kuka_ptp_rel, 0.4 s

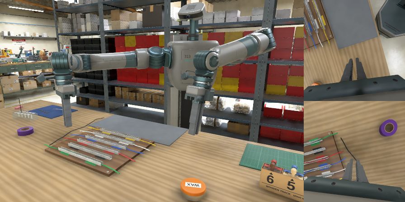R joints 58 84 -52 90 -93 93 -113, 493 -672 42, 6 0 -100, -88 -47 -5, 13. L joints 102 -7 -108 65 -71 67 -70, 659 -182 46, 7 -16 -98, -66 73 -17, 13. Torso joints 615. Camera 1369 -421 350, -96 11 -25, 12 99 -1

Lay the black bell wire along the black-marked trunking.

R: PTP_REL {A1 -2.26, A2 1.94, A3 -1.14, A4 3.34, A5 0.86, A6 -1.21, A7 -9.92}
L: PTP_REL {A1 -0.33, A2 -3.10, A3 0.69, A4 -1.11, A5 2.78, A6 6.83, A7 -3.51}
